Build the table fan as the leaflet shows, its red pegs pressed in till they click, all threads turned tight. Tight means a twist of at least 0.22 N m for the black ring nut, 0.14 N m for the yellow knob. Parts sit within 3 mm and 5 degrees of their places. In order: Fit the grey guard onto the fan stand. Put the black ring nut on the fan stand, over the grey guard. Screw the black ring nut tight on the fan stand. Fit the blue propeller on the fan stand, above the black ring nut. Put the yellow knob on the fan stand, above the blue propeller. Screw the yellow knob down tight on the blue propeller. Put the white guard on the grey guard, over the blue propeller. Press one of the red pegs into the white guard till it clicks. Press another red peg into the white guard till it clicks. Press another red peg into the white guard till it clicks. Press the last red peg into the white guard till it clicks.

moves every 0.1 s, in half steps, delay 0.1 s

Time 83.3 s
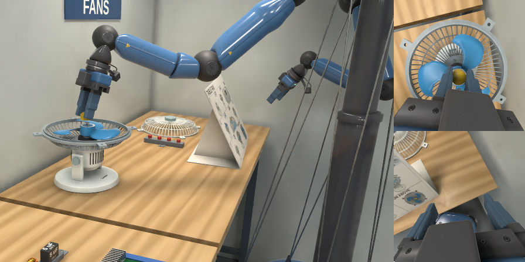C516 R590590719452583529551500586094e685559661 L423582552480595477423500564027e509543589

L501512502
L499512498
L499512498
L501514502
hold
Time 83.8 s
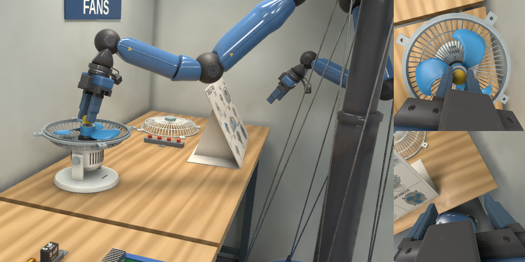C516 R590590719452583529551500586094e685559661 L423585553480595476423500564027e510544590

hold
hold
L501504502500500500510
hold
hold
L498504501
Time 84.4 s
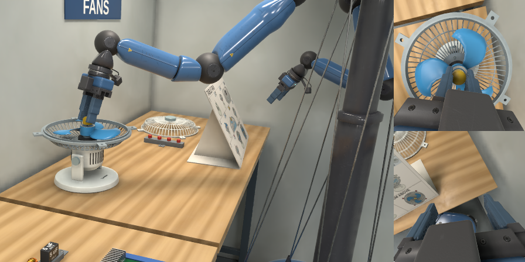C516 R590590719452583529551500586094e685559661 L423585553480595476423500564032e510544590

L500498500502476499500
L503494498508434497500
L504494499512406496500
L504498502515398497500
L504500502514396499500
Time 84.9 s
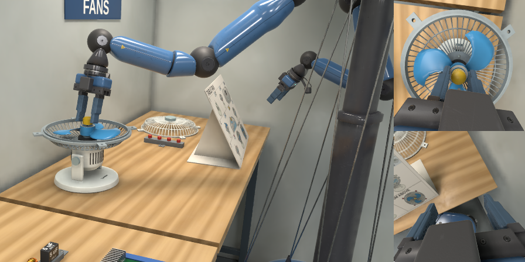C516 R590590719452583529551500586094e685559661 L424585553493597475403500526037e504538589

L504500502514396502500
L502500503514396505500
L502498503510396507500
L501498502510396510500
L500500503508396511500
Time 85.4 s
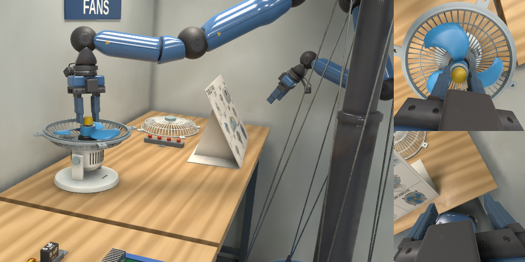C516 R590590719452583529551500586094e685559661 L425586554509599490426500433037e496525584

L498502504505396514500
L498500501502398513500
L500500500503422510478
L500500500501462504500
hold
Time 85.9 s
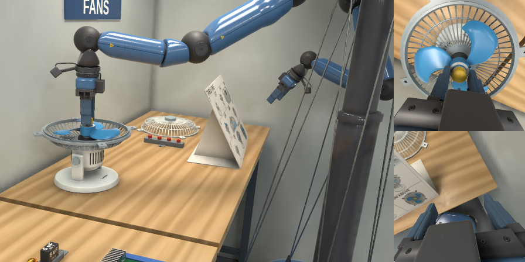C516 R590590719452583529551500586094e685559661 L424586554500600500509500400037e499529582

hold
hold
hold
L498500501500526500500
L498500501500570500500
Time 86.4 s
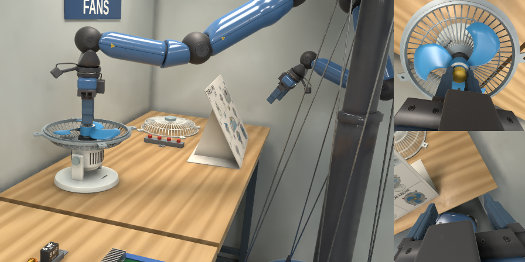C516 R590590719452583529551500586094e685559661 L424586554500600500511500401027e499529582

L498500501500598500500
L498500501500608500500
L498500501500610500500
L498500501500608500500
L498500501501608502500
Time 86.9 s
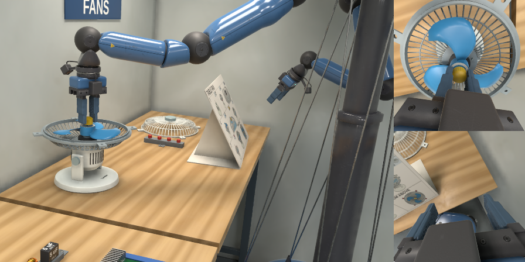C516 R590590719452583529551500586094e685559661 L424586554500600500425500434027e499528582

L498500501501608502500
L498500501500608500500
L498500501500610500500
L498500501500610500500
L498500501500608500500
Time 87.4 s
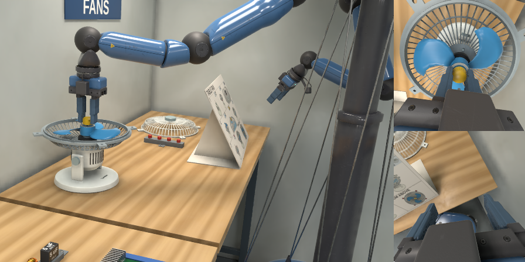C516 R590590719452583529551500586094e685559661 L424586554500600500405500531027e499529582

L498500501500608500500
L498500501500610500500
L498500501500608500500
L500500500500608500500
L500500500500610500500
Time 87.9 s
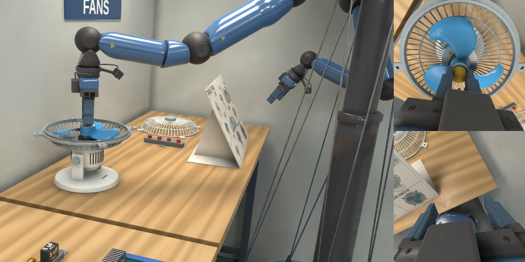C516 R590590719452583529551500586094e685559661 L424586554500600500479500598027e499529582

L498500501500608500500
L498500501500608500500
L498500501500610500500
L500500500500610500500
L500500500500608500500
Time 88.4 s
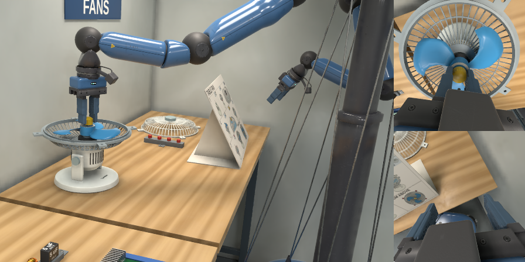C516 R590590719452583529551500586094e685559661 L424586554500600500574500567027e499529582

L500500500500608500500
L498500501500608500500
L498500501500608500500
L498500501500608500500
L498500501500608500500
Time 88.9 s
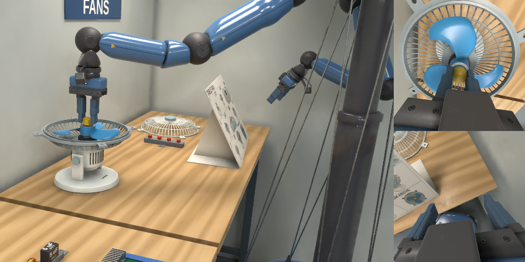C516 R590590719452583529551500586094e685559661 L424586554500600500595500470027e499529582

L498500501500610500500
L498500501500584500500
L498500501500540500500
hold
hold
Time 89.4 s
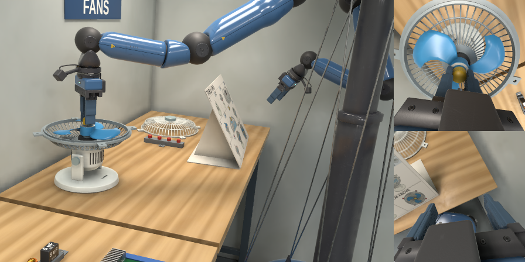C516 R590590719452583529551500586094e685559661 L424586554500600500553500415027e499529582

L498500501500498500510
hold
hold
hold
L500500500500492500500
L502500499500454500500
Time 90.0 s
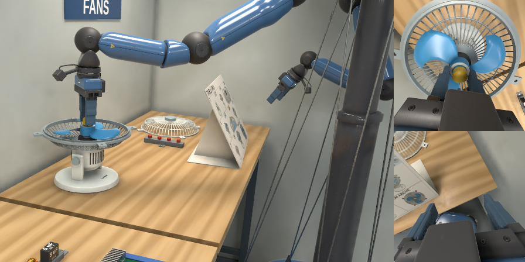C516 R590590719452583529551500586094e685559661 L424586555500600500554500416037e499529582

L502500499500412500500
L502498499500394500500
L500498500500392500500
L500500500500392500500
L500500500500392500500
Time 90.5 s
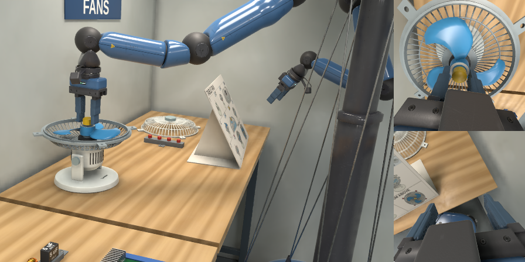C516 R590590719452583529551500586094e685559661 L424586554500600500597500476037e499529582

L500500500500390500500
L501500502500392500500
L501500502500392500500
L500498500500392500500
L500498500500392500500
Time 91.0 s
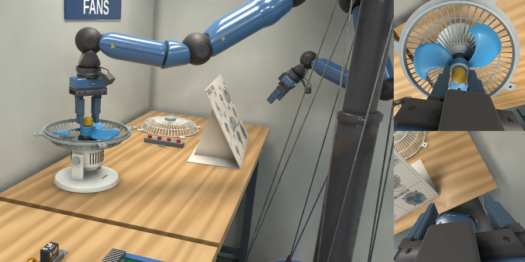C516 R590590719452583529551500586094e685559661 L424586555500600500569500572037e500529582

L500500500500390500500
L502500499500390500500
L502500499500392500500
L500500500502392499500
L500498500500392500500
